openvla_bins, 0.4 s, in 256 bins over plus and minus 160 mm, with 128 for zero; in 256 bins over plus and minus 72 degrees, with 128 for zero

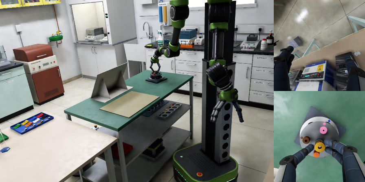R 202 -219 2486, 11 92 37, 97 -3 -23, 26, tips 0 -23 145, 12 20 146, -12 21 146. L 437 137 1115, -4 100 2, 98 3 18, 126, tips 0 75 145, 12 -74 147, -12 -74 147. Base. Camera 848, -9 -92 -37

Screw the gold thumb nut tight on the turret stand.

128 128 127 120 53 98 59 128 127 128 128 129 128 128 129 128 128 128 128 128 128 128 255 128 128 128 128 128 128 128 128 128 128 128 128
